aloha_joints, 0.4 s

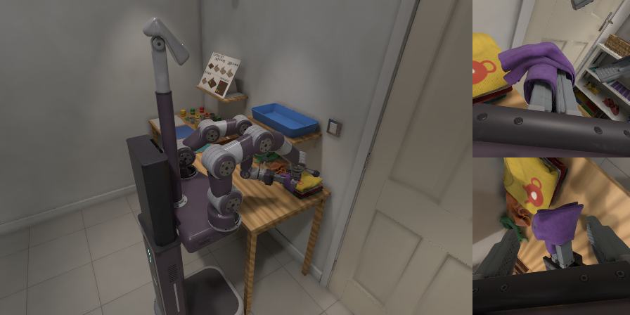R joints 0 -8 73 66 54 31 -174, 527 -97 217, 46 42 -79, -60 -51 -62, 92. L joints -13 54 22 104 -34 -86 -166, 532 -47 161, 68 -73 -7, -70 -68 23, 8. Torso joints 684. Base. Camera -328 -836 951, 48 72 -50, 84 -55 2
[-0.226, 0.936, 0.375, 1.823, -0.592, -1.498, -2.904, 0.08, 0.003, -0.148, 1.268, 1.152, 0.943, 0.545, -3.031, 0.98, 0.684, 0.000, 0.000, 0.000]

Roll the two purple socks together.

[-0.226, 0.937, 0.375, 1.823, -0.592, -1.498, -2.904, 0.00, -0.022, -0.098, 1.311, 1.078, 0.980, 0.516, -3.032, 0.98, 0.684, 0.000, 0.000, 0.000]
